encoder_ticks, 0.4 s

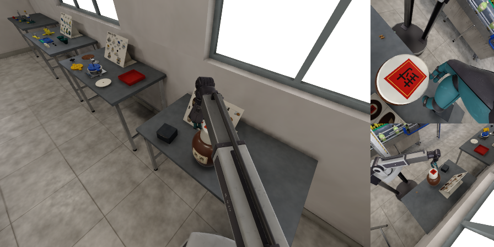R joints -33 97 206 9 -107 -139, 600 360 335, 41 -4 -91, -91 11 -41, 45, tips 15 17 122, 24 77 123, 6 78 122, -8 31 78, -18 32 70. Torso joints 698. Base. Head 24 47. Camera 26 205 957, 62 28 -73, 41 -91 0
1674,3154,206,2148,834,469,45,15,17,122,24,77,123,6,78,122,-8,31,78,-18,32,70,698,0,0,2048,2321,2583

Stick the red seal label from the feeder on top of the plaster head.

1676,3153,209,2147,834,466,44,15,18,122,23,74,123,6,78,122,-8,31,78,-18,33,71,698,0,0,2048,2320,2583
